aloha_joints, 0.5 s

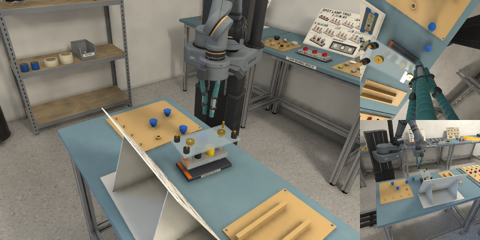R joints -61 45 19 130 -10 36 44, 404 216 173, 1 -1 -100, -58 -81 0, 19. Torso joints 870. Base. Camera 1168 622 678, -69 -48 -54, -58 81 2
[-1.069, 0.780, 0.338, 2.263, -0.171, 0.621, 0.765, 0.15, 0.870, 0.000, 0.000, 0.000]

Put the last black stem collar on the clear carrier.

[-1.141, 0.712, 0.357, 2.206, -0.164, 0.669, 0.845, 0.10, 0.870, 0.000, 0.000, 0.000]
